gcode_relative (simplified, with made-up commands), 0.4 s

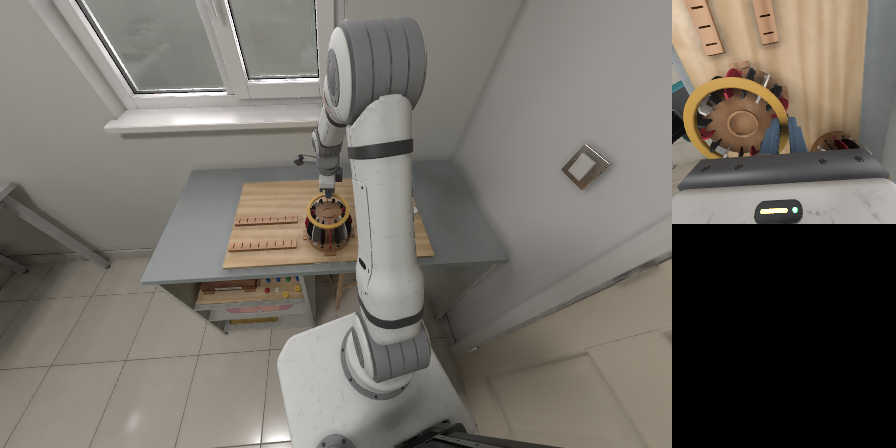R 566 -61 175, 14 -4 -99, 91 -38 15, 12. Base. Head -20 52. Camera -5 124 760, 58 -22 -78, -35 -94 0

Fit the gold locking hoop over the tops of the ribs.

G91 G1 X-0.1 Y0.0 Z-0.4 A0.0 B0.0 C0.0 S26.9
